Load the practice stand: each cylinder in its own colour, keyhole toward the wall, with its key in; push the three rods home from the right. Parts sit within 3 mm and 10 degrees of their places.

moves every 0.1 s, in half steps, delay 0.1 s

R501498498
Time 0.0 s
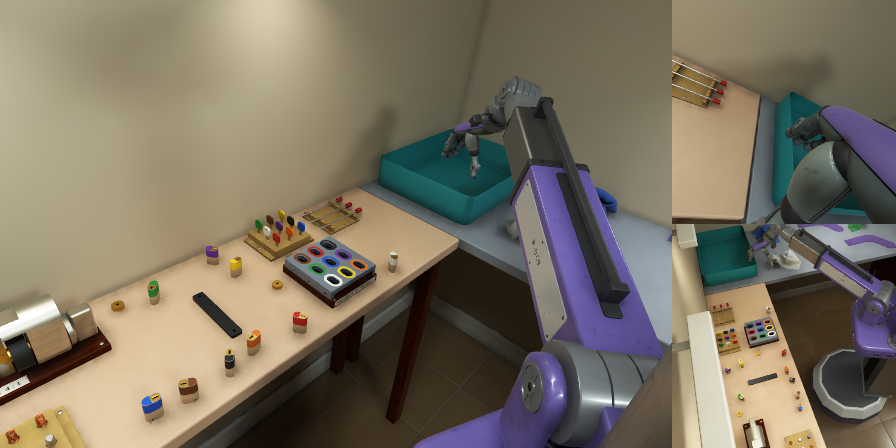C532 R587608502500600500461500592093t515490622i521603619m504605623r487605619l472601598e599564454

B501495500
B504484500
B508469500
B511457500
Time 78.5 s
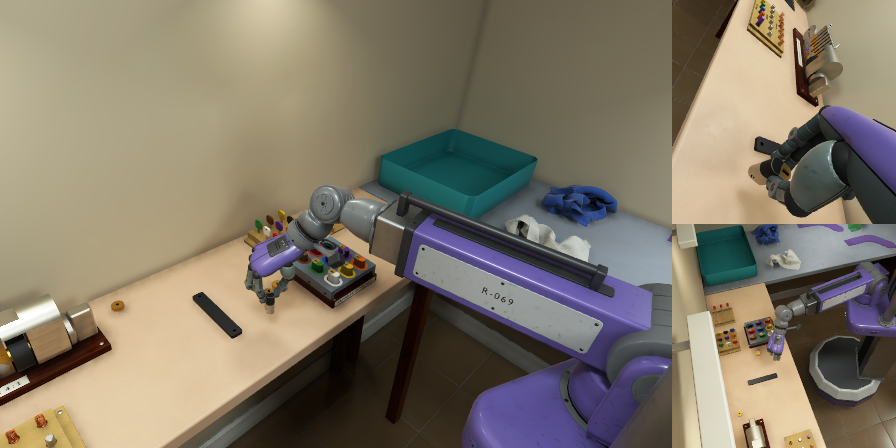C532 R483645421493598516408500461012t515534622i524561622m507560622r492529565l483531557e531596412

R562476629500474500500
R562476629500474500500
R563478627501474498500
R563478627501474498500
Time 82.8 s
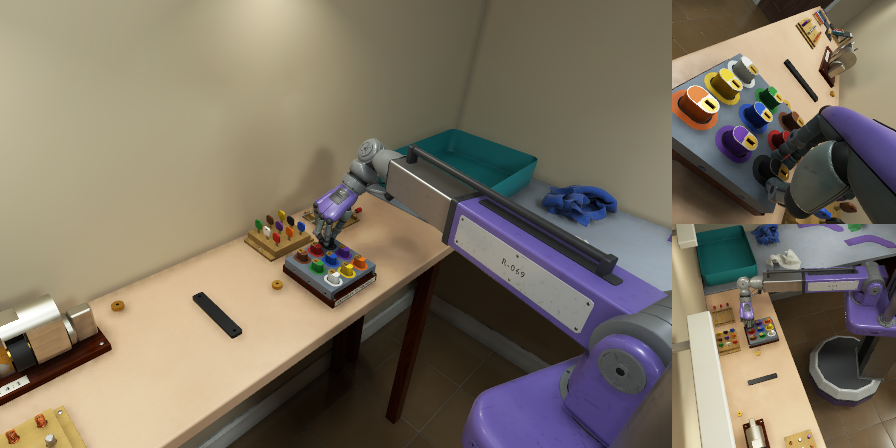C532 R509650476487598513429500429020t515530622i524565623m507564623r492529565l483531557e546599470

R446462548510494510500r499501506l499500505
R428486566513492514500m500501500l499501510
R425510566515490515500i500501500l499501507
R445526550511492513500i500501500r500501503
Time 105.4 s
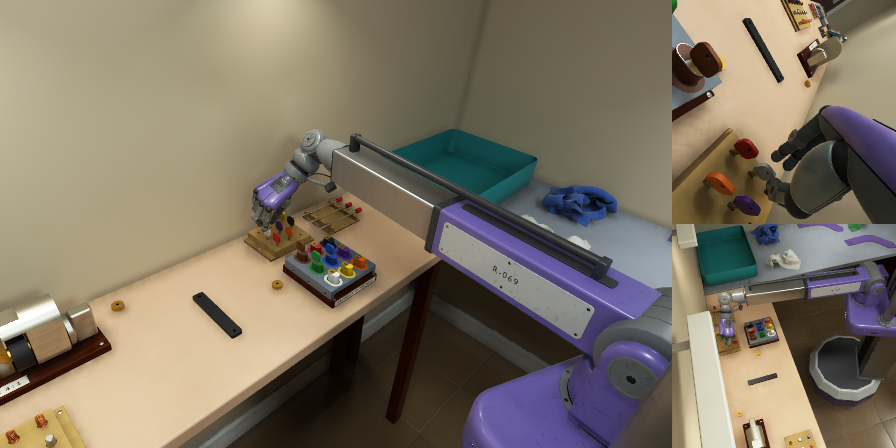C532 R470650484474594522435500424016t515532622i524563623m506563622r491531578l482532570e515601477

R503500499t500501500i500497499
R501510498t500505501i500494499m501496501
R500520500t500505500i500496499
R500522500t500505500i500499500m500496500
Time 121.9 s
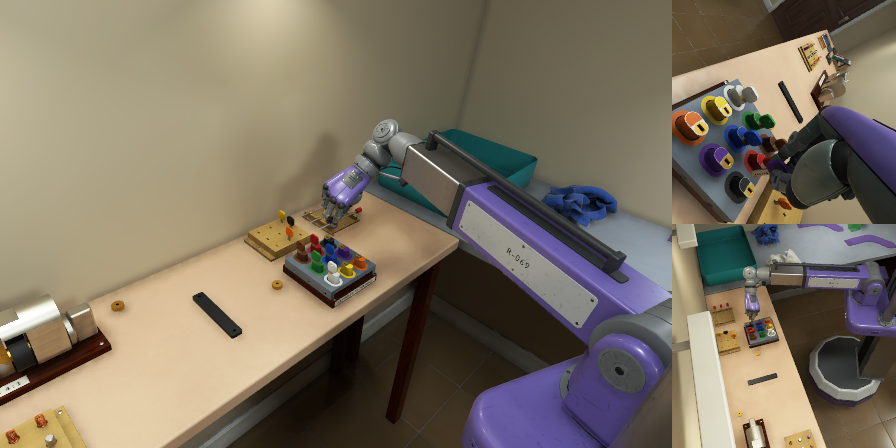C532 R515637469473594521439500421000t515541621i523558622m505554623r492528565l483531557e556591460

hold
hold
hold
R503500499500498500500
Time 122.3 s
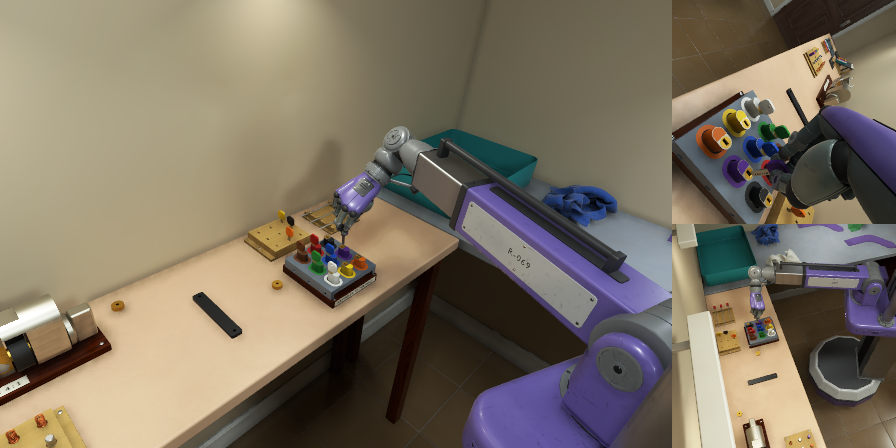C532 R518639467473594521439500421000t515541621i523558622m505554623r492528565l483531557e557592459

R503502499499492502500
R502504501497486501500
R501504503497482501500
R501504503496482503500
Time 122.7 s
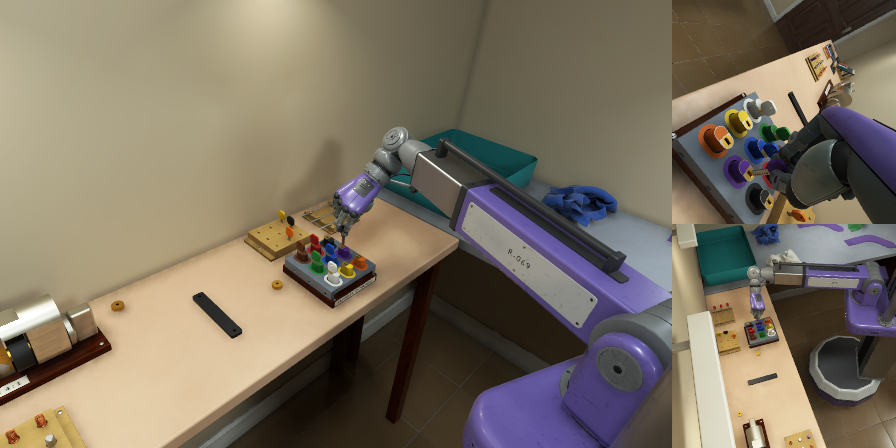C532 R518640467472594518445499417000t515541621i523558622m505554623r492528565l483531557e556593462

R502506501498488504500
R503508499t499513495r500500498
R503510499500498500500
R503510499
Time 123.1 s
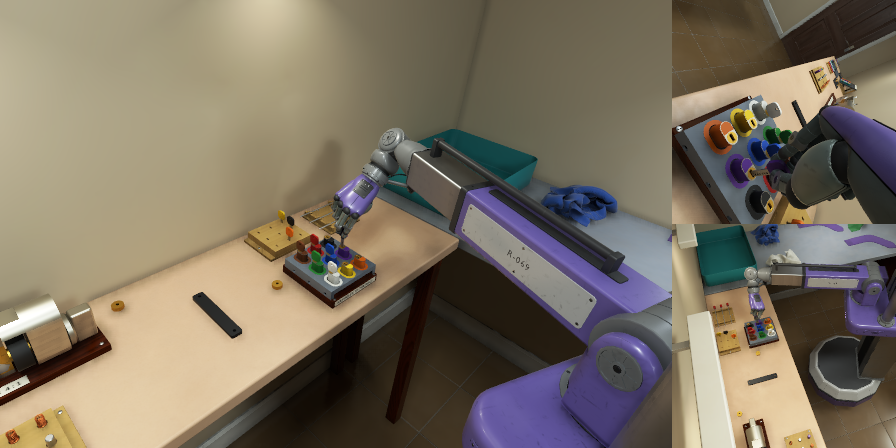C532 R518642468469594515451497413000t514541622i523558622m505554623r492528565l483531557e556595464

R503512499
R503512499
R503510499
R502510501
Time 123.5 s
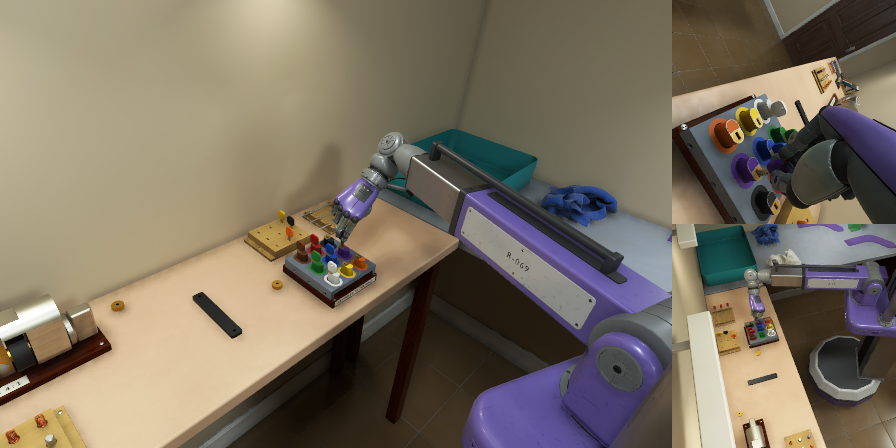C532 R518644468469594514451497413000t514541622i523558622m505555623r492528565l483531557e556597464

R503510499
R503510499
R503510499
R501510498
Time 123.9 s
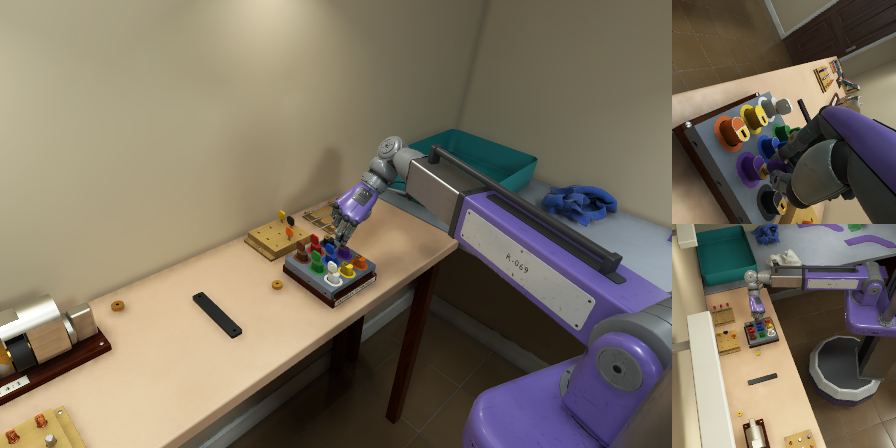C532 R518647468469594514451498413000t514541622i523558622m505555623r492528565l483531557e556599464

R501510498
R503506499
hold
hold
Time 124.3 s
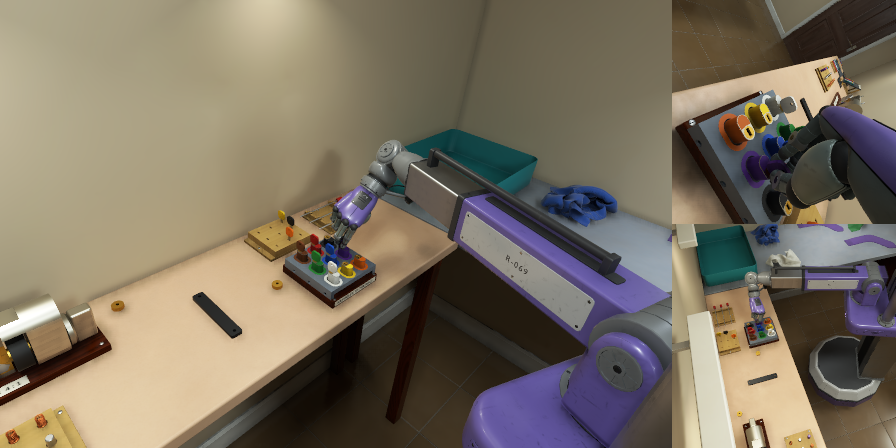C532 R518648468469594514451497413000t514541622i523558622m505555623r492528565l483531557e556600464

Rt499510496m500493497
R500502500t500504499i500499500m500497499r500500499
Rt500499500i500501500m500501500r500500499l501500500
Rr499500500l500500499
Rt500499500m500501500r499500500l499500500
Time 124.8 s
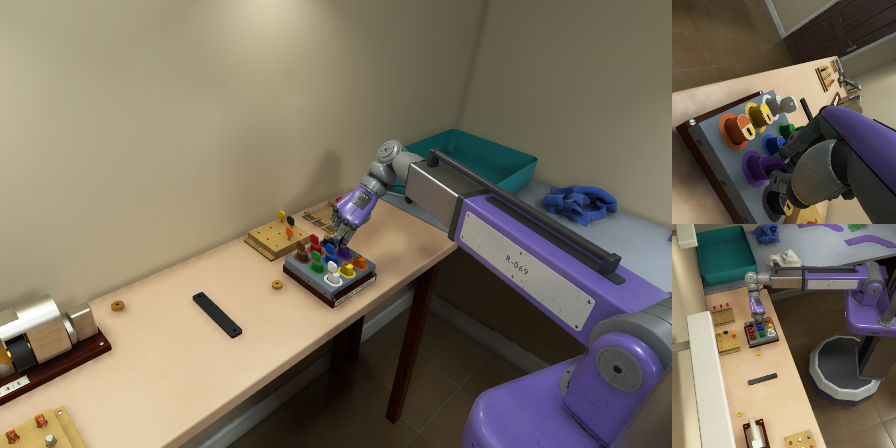C532 R518649468469594514451497413002t514540622i523559622m505556623r492528565l483531556e556601464

R503496499i500501501m500501500r500500499l500500501
R499476502t500498500i500503501m500503500r501500500l500500501
R491458509500502500500t500492500i500506501m500506500r500500503l500500502
R459468537502508501500t501493500r500501506l501499506
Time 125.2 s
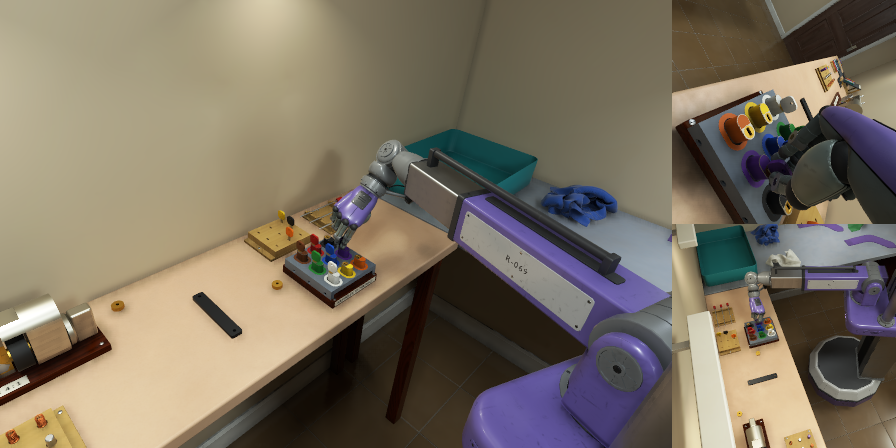C532 R517646468469594515451498413006t514538622i523561622m505558623r492528565l482531556e555597465

R428494566503512499500i501503500m501504500l500501510
R406514585503516499500i501500500r500501504l500501510
R402520588503516499500i501499500r500501503
R405520587502518501500i500499500r499501503l500501504
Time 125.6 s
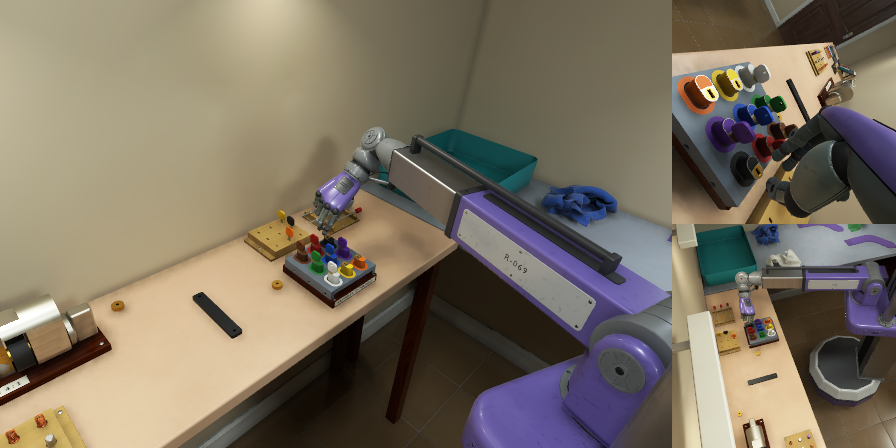C532 R500646484472594519443499418016t515532622i524564623m506563623r492530573l482531566e540598478

R410520581502516501500i500499500r499501503
R429516564502514501500r499501503l500501502
R451510544r500501503l500501502
R475504521502504501500
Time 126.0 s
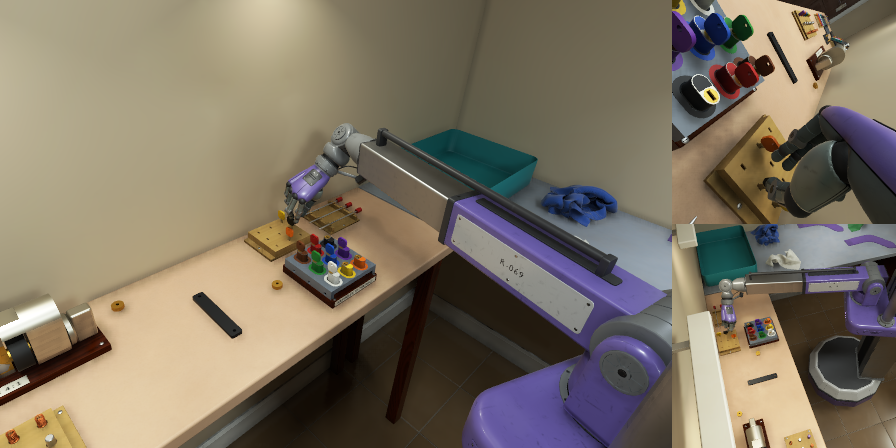C532 R485650497474594521436500423016t515532622i524563623m506563623r491531577l481532569e527601489

R493500508
R503498499502502501500l501500501
hold
hold
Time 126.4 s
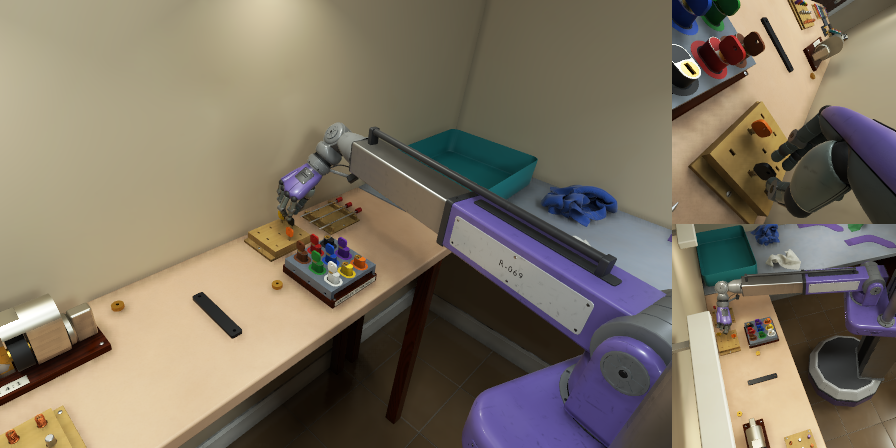C532 R484650498474594522435500424016t515532622i524563623m506563623r492531578l482532570e526601489

R501508498t500504500i500495499m500496500
R501518498501500503500t500505500i500494499m500494500
R503522499t500505500
R503518499t500505500m500494500
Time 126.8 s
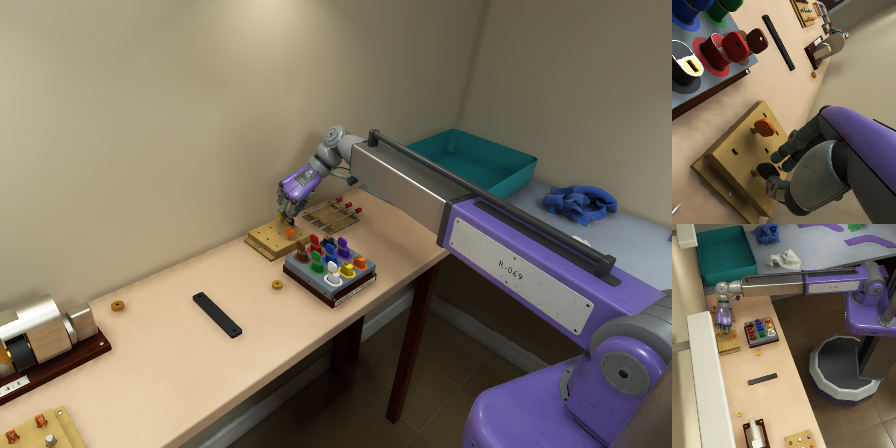C532 R484653498474594522435500424008t515536622i524559622m506559623r492531578l482532570e527604489

R503510499t500505500i500496499m500494500
Rt500505500i500495499m500494500
Rt500500499m500499500
Rt501505498i499499500m500497498
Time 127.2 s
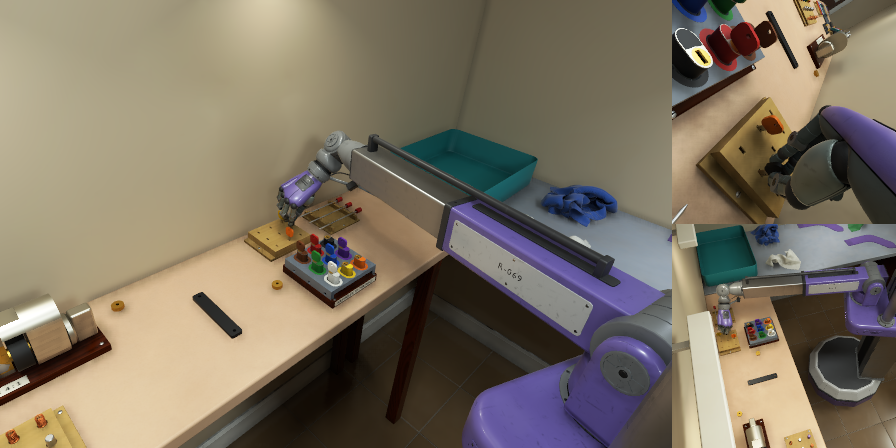C532 R484655498473594523435500424002t515538623i524555621m506554624r492531578l482532570e527606489

Rt501512495i499498500m499495497r500499497l501499498
Rt502518493i499496499m499492496r500499496l501499496
Ri499494498r500499496l502499496
Rm500491496r500499496l502500496
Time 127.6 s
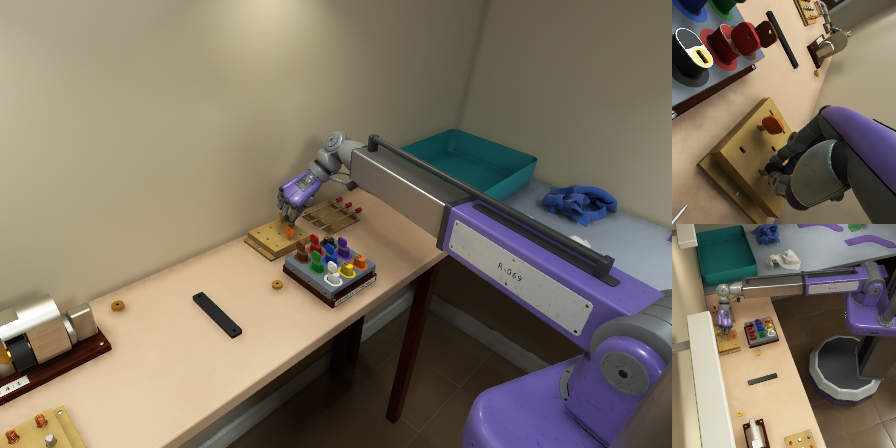C532 R484655499473594523435500424000t515539622i524555621m506554623r492531575l482531567e527606489

Ri498493498r500499496l502500496
R503486499r500499496l501499496
R503464499r500499496l501499496
R512440491i499494498r500499496l500499496
